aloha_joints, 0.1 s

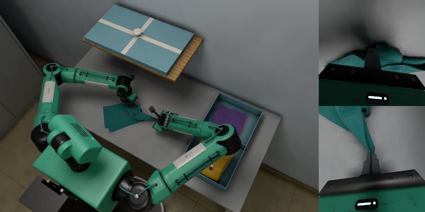R joints 102 30 -128 117 59 -28 15, 513 -25 22, 23 50 -84, 97 -6 23, 2. L joints 81 43 -94 111 80 -83 -111, 529 178 31, 0 1 -100, 0 -100 -1, 0. Torso joints 583. Base. Camera -51 -509 1452, 39 32 -86, 52 -85 -8
[1.410, 0.752, -1.645, 1.929, 1.388, -1.449, -1.943, 0.00, 1.775, 0.518, -2.237, 2.050, 1.026, -0.483, 0.269, 0.02, 0.583, 0.000, 0.000, 0.000]

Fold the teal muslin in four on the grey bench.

[1.413, 0.744, -1.642, 1.924, 1.393, -1.454, -1.941, 0.18, 1.773, 0.517, -2.237, 2.049, 1.024, -0.484, 0.269, 0.00, 0.583, 0.000, 0.000, 0.000]
